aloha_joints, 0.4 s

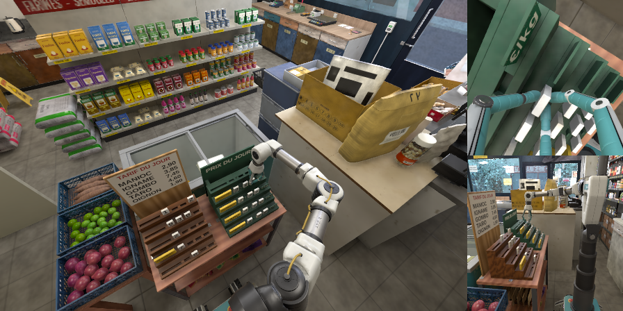R joints 71 71 -76 77 -94 80 5, 546 -484 179, 8 3 -100, -100 0 -8, 10, tips 0 -14 200, 8 6 200, -9 6 201. Torso joints 464. Base. Camera 44 -52 1186, 56 -33 -76, -51 -86 0
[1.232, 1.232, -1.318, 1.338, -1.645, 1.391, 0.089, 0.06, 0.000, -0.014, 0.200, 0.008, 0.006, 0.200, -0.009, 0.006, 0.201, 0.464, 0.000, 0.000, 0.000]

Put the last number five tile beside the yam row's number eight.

[1.230, 1.231, -1.319, 1.336, -1.645, 1.391, 0.088, 0.09, 0.000, -0.017, 0.201, 0.011, 0.008, 0.200, -0.012, 0.008, 0.201, 0.464, 0.000, 0.000, 0.000]
